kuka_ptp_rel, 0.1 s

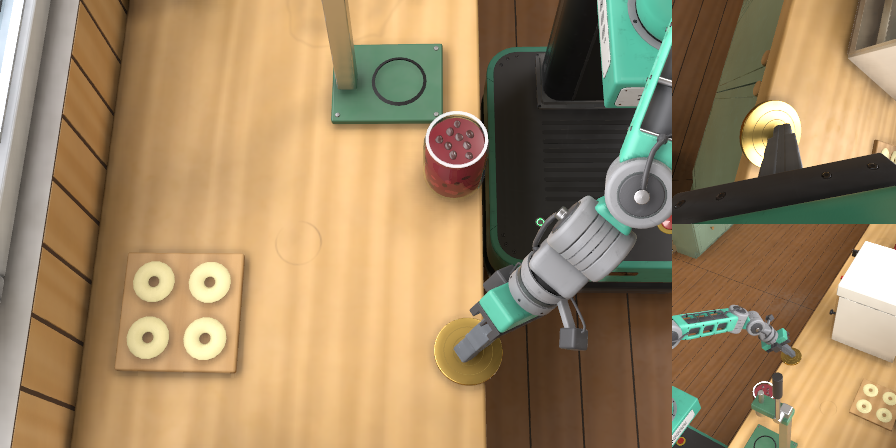R joints 21 -10 75 60 22 23 -69, 554 -315 24, 32 -49 -81, 45 -68 58, 0. Torso joints 469. Camera 795 -377 1197, -33 -9 -94, -4 100 -9

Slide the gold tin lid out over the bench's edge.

PTP_REL {A1 -0.36, A2 -0.18, A3 0.02, A4 0.21, A5 0.20, A6 0.05, A7 0.22}
